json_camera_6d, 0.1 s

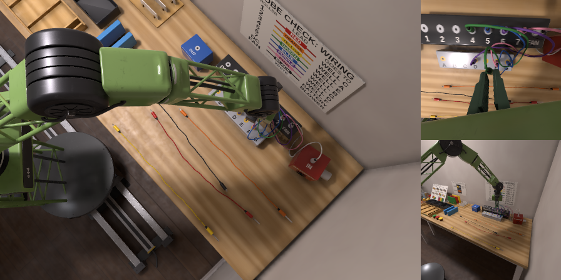R 148 -85 1049, 7 10 99, 86 49 -12, 11. Camera 1188, -3 -17 -99
{"arm": {"position": [0.148, -0.085, 1.049], "rotation": [0.498, -0.866, 0.053, 0.864, 0.490, -0.116], "gripper": 0.011}}

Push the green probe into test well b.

{"arm": {"position": [0.120, -0.117, 1.055], "rotation": [0.551, -0.825, -0.127, 0.817, 0.564, -0.120], "gripper": 0.000}}
